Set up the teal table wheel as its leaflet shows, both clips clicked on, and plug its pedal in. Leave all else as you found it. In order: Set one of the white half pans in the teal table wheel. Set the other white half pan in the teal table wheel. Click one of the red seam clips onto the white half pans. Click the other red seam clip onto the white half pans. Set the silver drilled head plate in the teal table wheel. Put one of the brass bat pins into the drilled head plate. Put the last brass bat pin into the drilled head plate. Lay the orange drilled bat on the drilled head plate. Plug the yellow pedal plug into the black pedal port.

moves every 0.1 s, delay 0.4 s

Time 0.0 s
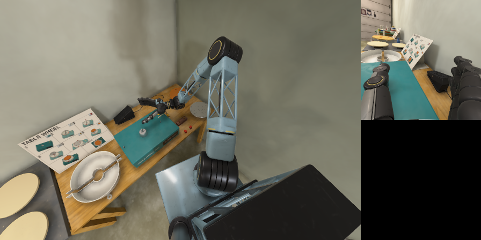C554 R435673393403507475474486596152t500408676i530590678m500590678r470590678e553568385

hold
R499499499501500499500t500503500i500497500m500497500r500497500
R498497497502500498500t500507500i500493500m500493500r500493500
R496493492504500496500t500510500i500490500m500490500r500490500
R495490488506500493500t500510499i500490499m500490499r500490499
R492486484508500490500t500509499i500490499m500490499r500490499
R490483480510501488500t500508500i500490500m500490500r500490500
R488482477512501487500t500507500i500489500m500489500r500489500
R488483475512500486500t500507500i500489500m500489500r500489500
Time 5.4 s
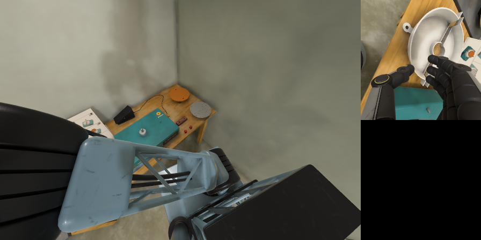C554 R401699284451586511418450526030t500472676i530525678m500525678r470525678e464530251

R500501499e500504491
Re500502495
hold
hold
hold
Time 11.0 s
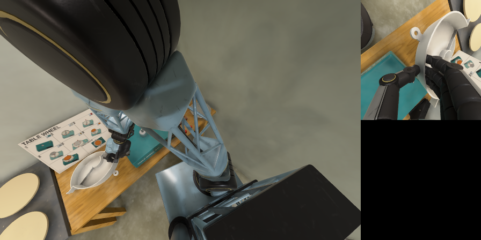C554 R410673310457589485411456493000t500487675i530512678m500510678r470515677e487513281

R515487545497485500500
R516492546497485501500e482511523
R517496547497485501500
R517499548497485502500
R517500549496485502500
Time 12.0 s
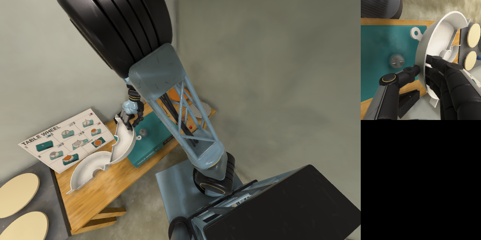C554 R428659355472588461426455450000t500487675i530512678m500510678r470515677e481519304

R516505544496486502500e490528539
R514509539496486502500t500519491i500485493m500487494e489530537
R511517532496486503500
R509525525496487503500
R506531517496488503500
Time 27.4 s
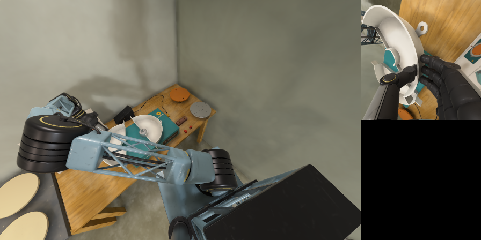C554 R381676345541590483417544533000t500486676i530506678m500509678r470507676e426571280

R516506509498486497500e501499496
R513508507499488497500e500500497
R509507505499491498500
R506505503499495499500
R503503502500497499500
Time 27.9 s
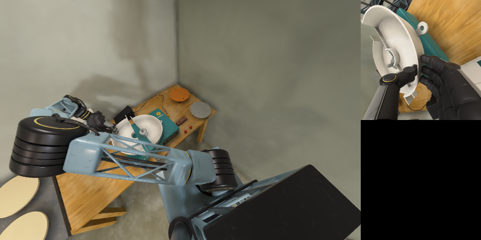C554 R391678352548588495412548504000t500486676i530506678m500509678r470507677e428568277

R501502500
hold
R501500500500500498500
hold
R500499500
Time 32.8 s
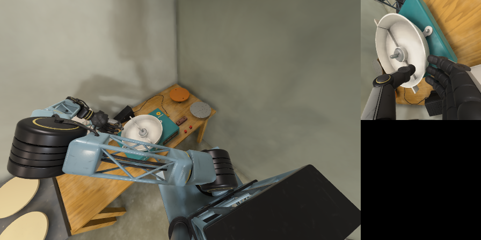C554 R396678356552585502415552494026t500474676i530524678m500524678r470523678e428568276

Rt500470507i500542505m500531506r500549504
Rt500447504i500576493m500547504r500580491
Rt500443497i500582478m500556497r500582477
Rt500460494i500560474m500540494
Rt500479495
Rt500489496i500512491r500510491
Rt500492497i500505496
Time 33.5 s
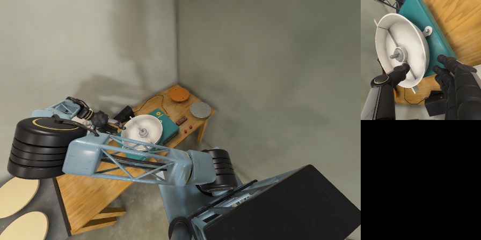C554 R396678356552585502415552494077t500450682i530563684m500550684r470567683e428568276

Rt500498499m500499500
R504498501500501501500t500503499m500495500
R508495503501502503500t500508500m500492500
R515491507503502506500t500510500m500490500r500501500
R521487509505503509500t500510500m500490500
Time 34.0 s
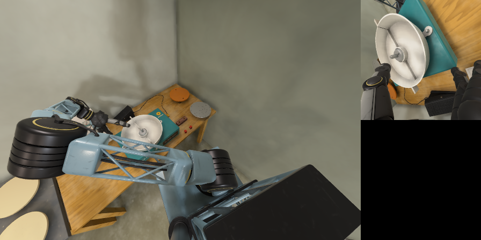C554 R396678356552585502415552494152t500409677i530625657m500590678r470623658e428568276

R527483511506504511500t500509500m500489500
R531482513506505513500t500507499m500489499e527461490
R533483513506505513500t500506499m500490499
R534485512506505512500t500506500m500490500
R534488511505506511500t500507500m500490500
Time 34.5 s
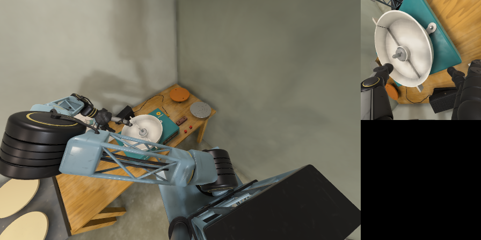C554 R402675359545589504411545499136t500419676i530621660m500578679r470626656e433560274

R536490512503506510500t500508500m500489500e528472503
R537494511502506509500t500509500m500488500
R537497510501507508500t500509500m500488500
R538498510501507507500t500509500m500488500
R538499510500506507500t500509500m500488500e526480513
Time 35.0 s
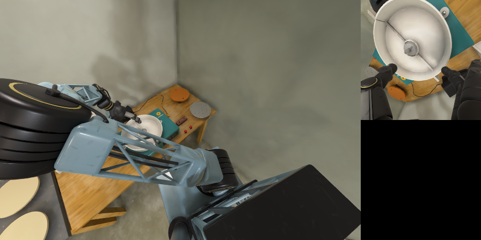C554 R419667365524597510403523512111t500428676i530621660m500562678r470625657e449539272

R538499509500506508500t500509500m500488500e526481514
R538499509500507508500t500509500m500488500
R539499509500507507500t500509500m500488500
R539500509500507507500t500510500m500488500
R538500509500506507500t500511500m500495500
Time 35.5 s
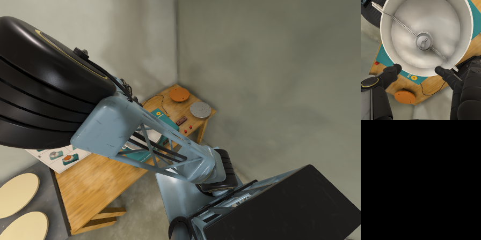C554 R439666371510599510403507524081t500440676i530621660m500545678r470625657e463527278

R538500509500506508500t500512500m500495500e531486518
R538500509500507508500t500512500
R539500509500507507500t500512500
R537502509500507507500t500512500
R535505508499507506500t500503499i500503497m500495499r500499501
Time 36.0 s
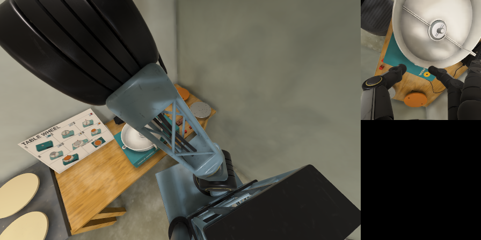C554 R459666376496599510407493536052t500453676i530621660m500528678r470625657e480517288

R532511507498506505500t500509497i500500499m500484495r500496504e509500521
R529516506497506504500t500503500i500504496m500501500r500499500
R526522504496507502500t500505499i500504496m500498499
R524526503495507501500t500501501i500508493m500509503r500503497
R522530502494506500500i500505496r500503497
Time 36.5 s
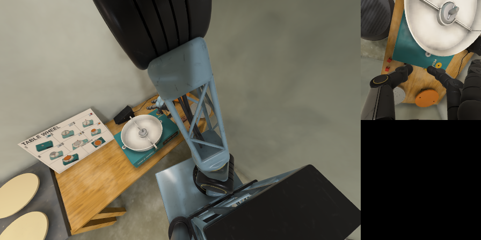C554 R479667380483598511414480548034t500468676i530621660m500525678r470625657e496511298

R521532502493506500500i500505496r500503497
R521532502493507500500i500502498r500503497e483524538
R520532502493507500500m500501500r500503497e484525538
R519532501494506500500r500506494e488526539
R519531501494506500500i500503497e492525538
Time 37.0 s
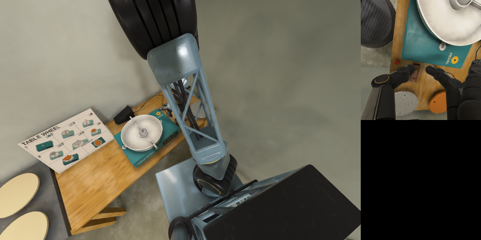C554 R493679382480598505421481559028t500472675i530623659m500524678r470620661e493517314

R518526501495505500500i500503497e495523533
R514521501496504500500
R509514501497503500500
R505508500498502500500r500506495
R502503500
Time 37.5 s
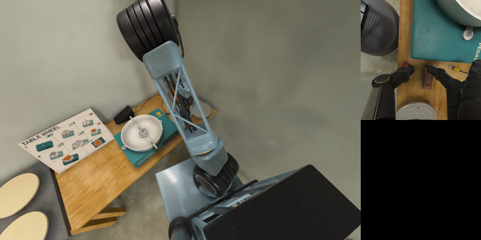C554 R503697383480598495429489570030t500472676i530622659m500526678r470619662e485530335

R501501500r500503497
Rr500503497
hold
Rr500502498
hold
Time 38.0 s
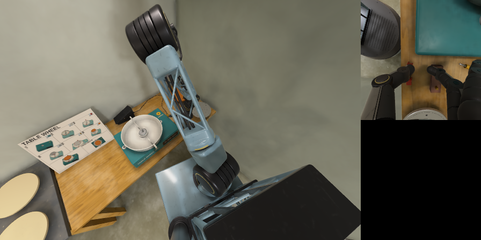C554 R508704383480597491433493574030t500472676i530622659m500526678r470622659e485537344

hold
R501501499500501500500
R502503498500503500500
R505506497500506500500
R507508495500509500500
R509510494500513500500
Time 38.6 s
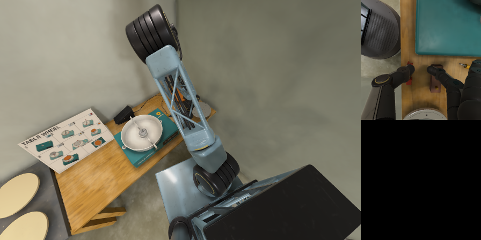C554 R508704384480598491433493574030t500472676i530622659m500526678r470625657e485537344

R510512493500515500500e503506509
R511513492500516500500e502508511
R510514492500515500500t500501500i500503497m500498500
R508515494500511500500t500502500i500502498m500496499r500499501
R506515496500507500500t500507498i500499500m500489496r500495504
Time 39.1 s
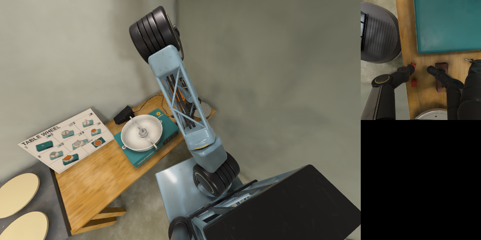C554 R511707382479598494444493582030t500472676i530622659m500526678r470625657e486538347

R503514498500504500500t500502500i500503497m500498500r500500501
R501512499t500504499i500503497m500495499r500500501
R500508500t500509497i500502498m500487496r500495504
R500505500t500500501i500505495m500500501r500501499
Ri500505496m500506502r500498502
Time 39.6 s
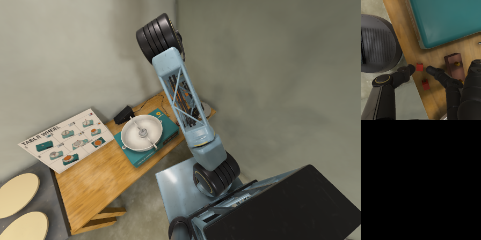C554 R515715378478597499464493593024t500474675i530620661m500521677r470624658e488543354

Rt500497502i500509492r500497503
Rm500505501r500498501
Rt500501500i500504497m500499500r500502498
Rt500506500m500495500
Rm500495500
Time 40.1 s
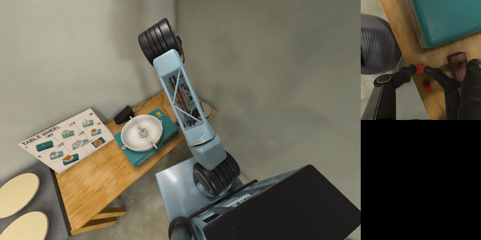C554 R515719378478597500466492594019t500477675i530619662m500519677r470622659e487547357

Rt500506500m500495500
Rt500501499m500499499r500499501
Rt500509496i500497503m500485494r500496504
Rt500517492i500493506m500473487r500493506
Rt500523489m500465482r500493506
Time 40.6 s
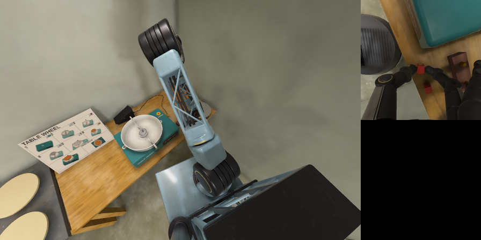C554 R515719378478597500466492594017t500479676i530624657m500519678r470625656e487547357

Ri500492506r500492507
Ri500492506r500493506
Ri500492506r500492506
Ri500492505r500491507
Ri500492505r500492506
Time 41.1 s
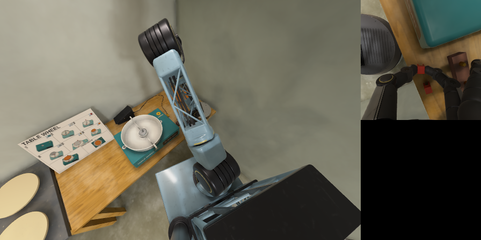C554 R515719378478597500466492594013t500481675i530619662m500517677r470623658e487547357

Ri500492505
Ri500492505
R500499499
R500494499
R499486499499498499500r500492506
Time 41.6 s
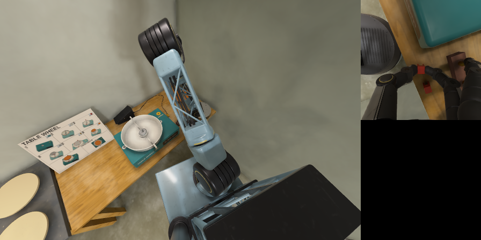C554 R515719379478597501466491594012t500481675i530608670m500517677r470621660e487546357

R497478500500497499500r500492506
R493471502502493499500i500499500r500492505e501475471
R490467504504489499500r500492505e500472465
R486465505506486498500i500499500r500492505
R484464505507484497500i500497501r500492505
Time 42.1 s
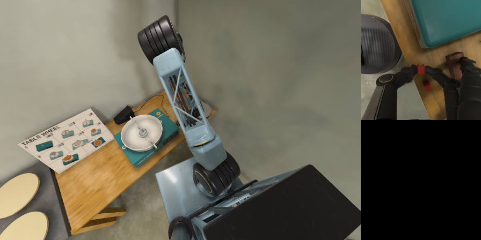C554 R515716378478598500464492593012t500481675i530600674m500517677r470614665e488543354

R483464506507483497500
R483464506507482498500i500497501
R484464506507482498500e511476459
R484464505507483498500e512478460
R481466505507483497500e513480462
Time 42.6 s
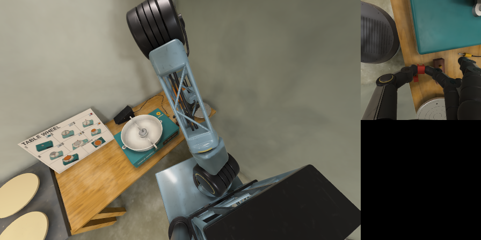C554 R509698380481598504445485583012t500481675i530598675m500517677r470603673e490528335

R480468504507483497500e514483466
R477473502506483497500e510488470
R473479500504483497500
R469486498503482496500
R466491496502482495500
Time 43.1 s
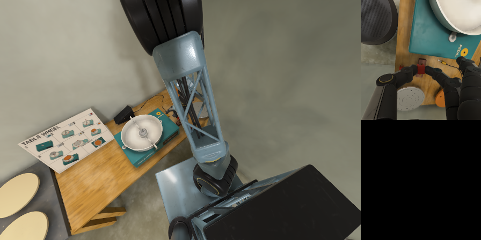C554 R500678383482598512421479558012t500481675i530595676m500517677r470599675e497515313

R464496492501482495500
R463499490501482496500e484504489
R467501486499482496500e484504490
R471501482498483496500
R477502477497483496500
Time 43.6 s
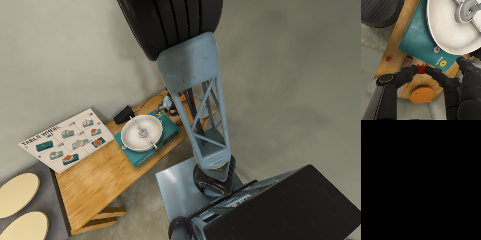C554 R485668383485598514405482527012t500481675i530595676m500517677r470599675e498511300

R482503472495482496500
R487504468494482497500
R491505466493483497500
R493505464493483497500
R493505463493483497500e497500493
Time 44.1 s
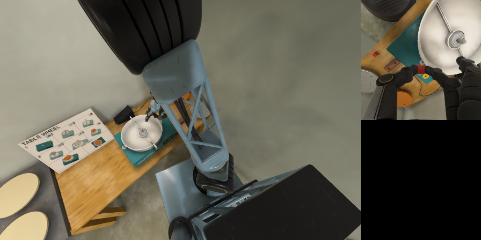C554 R468668374490599508401490494012t500481675i530595676m500517677r470599675e492512295

R493505464493483497500
R493505464492483496500
R493504466493484496500
R493504468493485497500
R495503472494488498500
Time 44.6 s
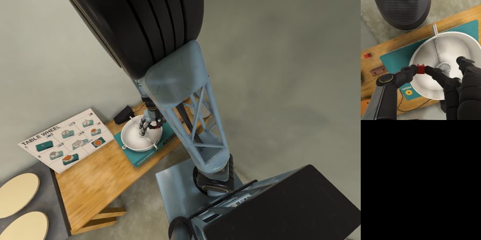C554 R463671355496600494407494463012t500481675i530595676m500517677r470599675e491512292

R496503479495491498500
R498502486497493499500
R498501492498496499500
hold
R500500499
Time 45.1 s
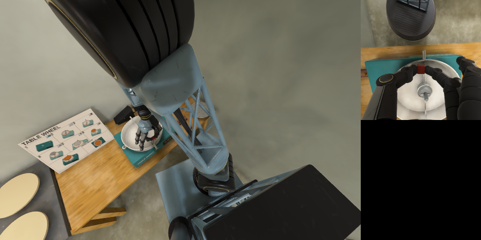C554 R460673337506598482421494439012t500481675i530595676m500517677r470599675e489512289

hold
hold
hold
hold
hold
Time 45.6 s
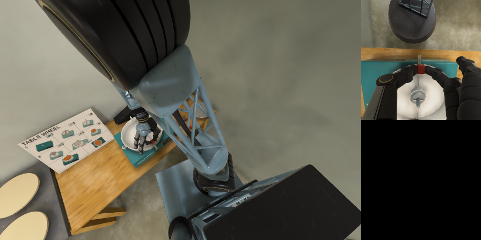C554 R459674333509598480426493433012t500481675i530595676m500517677r470599675e488513289

R501502499
R502504497e496502498
R504507495e495502498
R506508494
R506509495
R504509496
R502509498
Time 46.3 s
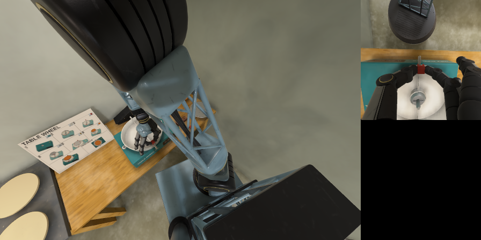C554 R459675332509598480426493434012t500481675i530595676m500517677r470599675e487513288

R501509499
R501509500
R500509500
R500506500
R500506500
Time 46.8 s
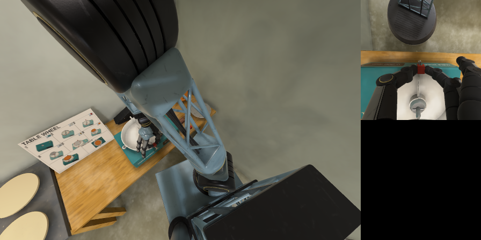C554 R461680330509598480426493434012t500481675i530595676m500517677r470599675e485515289

R499515501
R498524503e477515511
R498520503
R497517502500499500500
hold
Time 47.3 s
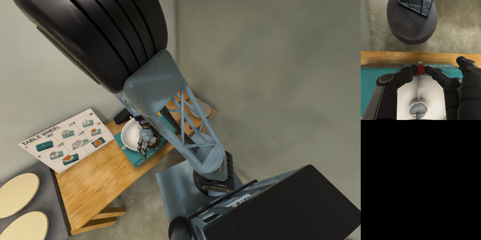C554 R461685330509598480426493434012t500481675i530595676m500517677r470599675e481517292

hold
R497511501
R498509501
R498506500
R498502500
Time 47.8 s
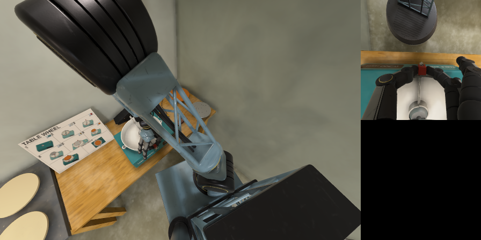C554 R461688331509597479426492433012t500484673i530595676m500518676r470599675e476519294

R499499500
R500496500
R500493499
R500491499
R500493499
R501496499m500468484
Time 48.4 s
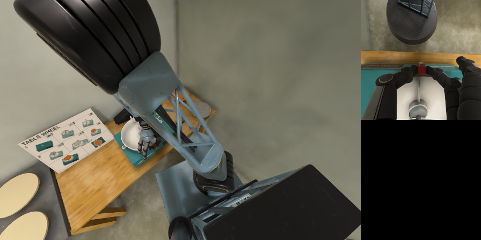C554 R461686330509597479426493433012t500482674i530595676m500518676r470599675e478518293

hold
hold
hold
hold
R500502499
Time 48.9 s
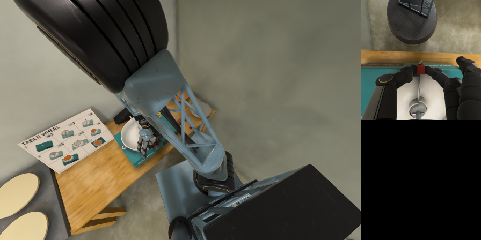C554 R461683330509597479426493433012t500481675i530595676m500516677r470599675e481516291

R500504499
R500506499
R501504499
R501502499
R500501499
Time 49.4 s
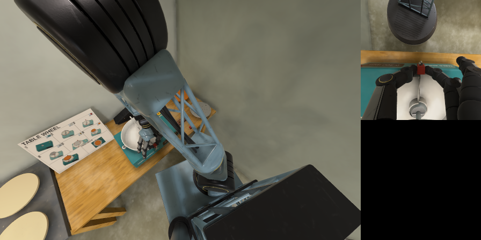C554 R461684330509597479426493433012t500481675i530595676m500517677r470599675e481517292

hold
R500500500
hold
hold
hold
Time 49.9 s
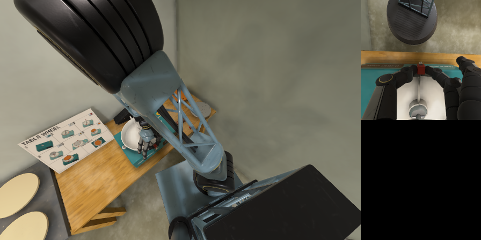C554 R462686330509597479426493433012t500481675i530595676m500517677r470599675e479518292

R500500500t500512495m500483493
R500501500t500501500m500499500
Rt500499500m500501500
hold
Rt500499499m500500499
hold
Rt500495500i500502499m500504500r500502499
Rt500493500i500515492m500506500r500513492
Rt500494501i500517491m500506501r500519488
Ri500516490m500503501r500518487
R500497500i500515489r500512491
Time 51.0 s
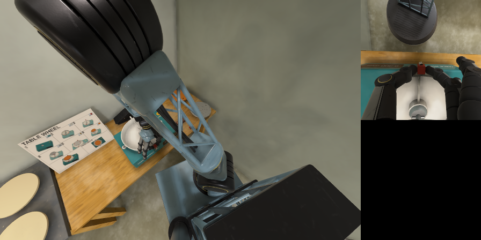C554 R462686330509597479426493433018t500479675i530595676m500520677r470599675e479518293

R500493500i500513490r500508493
R501488503501501501500i500509493r500505495e509494493
R501484507502503501500i500506496r500503497
R502485516503507501500
R504487526505510502500
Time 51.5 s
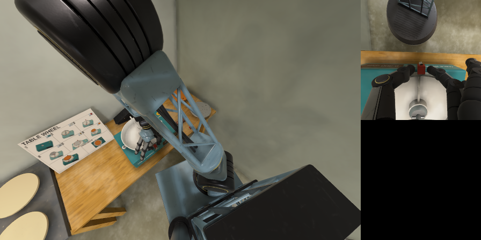C554 R462686330509597479426493433030t500473675i530614665m500526678r470619662e480518293

R505491534507513503500
R505493538508515503500
R505495540509516503500e503500504
R505495541509516503500e501500503
R505494540509515504500e501501504
